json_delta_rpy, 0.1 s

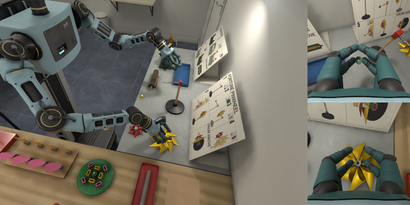R 679 -189 809, 70 14 -69, 20 -98 0, 26, tips 19 -21 131, 19 21 131, -19 21 131, -19 -21 131. L 668 194 972, 74 -24 -63, -31 -95 0, 0, tips 19 5 130, 19 -8 131, -19 -14 131, -19 15 131. Base. Camera 670 -661 1535, -10 68 -73, 98 20 6

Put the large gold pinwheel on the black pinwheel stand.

{"right": {"grip": 0.16, "thumb": {"thumb_x": 0.0, "thumb_y": 4.8, "thumb_z": 0.8}, "index": {"index_x": 0.0, "index_y": -5.9, "index_z": 0.0}, "middle": {"middle_x": 0.0, "middle_y": -5.9, "middle_z": 0.0}, "ring": {"ring_x": 0.0, "ring_y": 5.9, "ring_z": -0.1}}}
